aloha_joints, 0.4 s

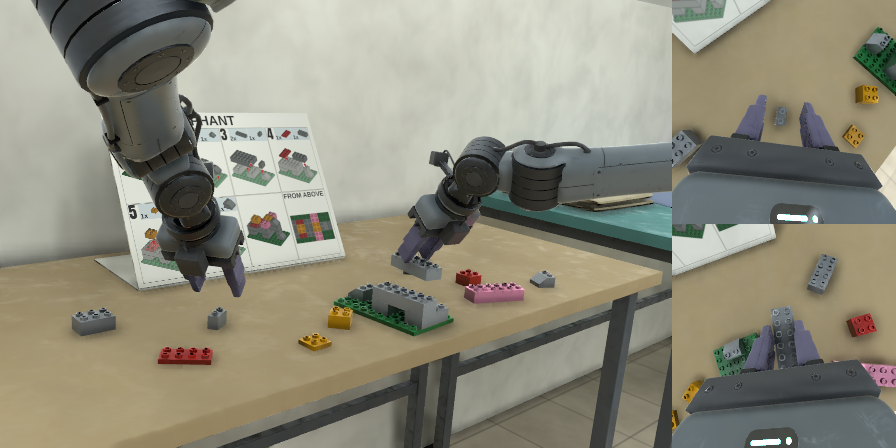R joints 7 25 -42 98 19 -61 -142, 519 -181 74, 62 -10 -78, -15 -99 0, 30. L joints 42 41 -69 78 -34 -7 -130, 564 167 64, 37 -50 -78, -80 -60 0, 48. Torso joints 488. Base. Camera -228 649 367, 73 -64 -23, -65 -76 6
[0.735, 0.721, -1.213, 1.353, -0.590, -0.114, -2.277, 0.51, 0.118, 0.435, -0.738, 1.709, 0.331, -1.069, -2.473, 0.32, 0.488, 0.000, 0.000, 0.000]

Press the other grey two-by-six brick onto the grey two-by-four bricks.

[0.735, 0.722, -1.213, 1.353, -0.590, -0.115, -2.277, 0.51, 0.093, 0.510, -0.894, 1.907, 0.394, -1.124, -2.537, 0.00, 0.488, 0.000, 0.000, 0.000]
